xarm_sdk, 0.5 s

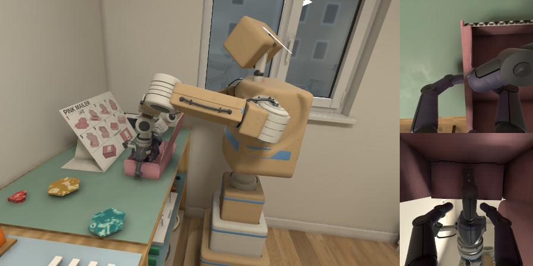R 449 98 104, 3 97 -25, -100 3 0, 54, tips 0 -35 146, 0 36 152. L 452 116 27, 9 0 -100, -3 -100 0, 4, tips 0 13 129, 0 -7 130. Base. Camera 181 823 530, 5 -93 -37, -99 -9 8
right.set_servo_cartesian([449.3, 97.8, 104.0, -179.4, 75.7, -91.0])
right.set_gripper_position(362)
right.move_thumb(0.0, -34.7, 146.5)
right.move_index(0.0, 35.6, 152.3)
left.set_servo_cartesian([451.6, 115.6, 27.5, -179.8, -5.1, -1.7])
left.set_gripper_position(25)
left.move_thumb(0.0, 12.9, 129.2)
left.move_index(0.0, -7.4, 130.1)
base.move(0.0, 0.0, 0.0)

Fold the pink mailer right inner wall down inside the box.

right.set_servo_cartesian([449.1, 98.1, 102.3, -179.0, 75.8, -90.6])
right.set_gripper_position(487)
right.move_thumb(0.0, -43.5, 146.0)
right.move_index(0.0, 44.4, 146.6)
left.set_servo_cartesian([451.5, 115.4, 27.5, -179.9, -5.1, -1.7])
left.set_gripper_position(0)
left.move_thumb(0.0, -2.8, 118.3)
left.move_index(0.0, 19.5, 105.1)
